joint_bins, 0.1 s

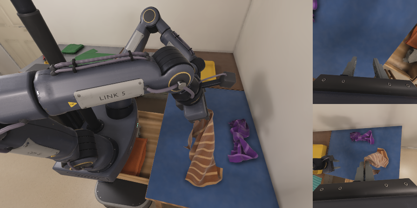R joints -27 6 -2 96 -14 54 22, 471 -93 1244, 46 29 -84, 14 -96 -26, 2. L joints 27 36 39 102 -48 62 -33, 461 219 981, 0 -1 -100, -93 -37 0, 43. Torso joints 575. Base. Camera 382 -400 1589, -13 68 -72, 99 14 -5

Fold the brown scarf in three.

128 128 128 128 128 128 128 0 128 128 128 128 128 128 128 100 128 128 128 128
